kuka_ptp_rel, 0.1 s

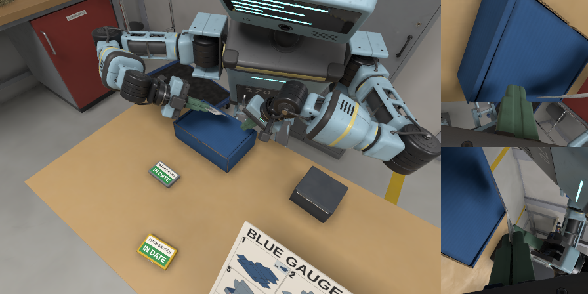R joints 122 86 -82 132 153 -69 -4, 303 -206 187, -29 84 -46, -50 27 82, 0. L joints 122 18 -77 122 103 -68 -93, 305 -75 136, -25 -49 -83, -21 -81 54, 0. Torso joints 313. Base. Camera 855 -63 712, -61 -10 -79, -19 98 3

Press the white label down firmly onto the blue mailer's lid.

R: GRIP(0.0)
L: PTP_REL {A1 -0.05, A2 -0.01, A3 0.04, A4 0.02, A5 -0.04, A6 -0.04, A7 0.03}
L: GRIP(0.1)
